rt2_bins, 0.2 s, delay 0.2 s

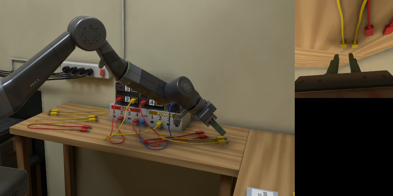R 476 -716 55, 27 -66 -70, 93 37 0, 26. Camera -706 -683 494, 94 19 -27, 20 -98 2

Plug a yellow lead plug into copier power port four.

0 128 128 128 129 129 128 195
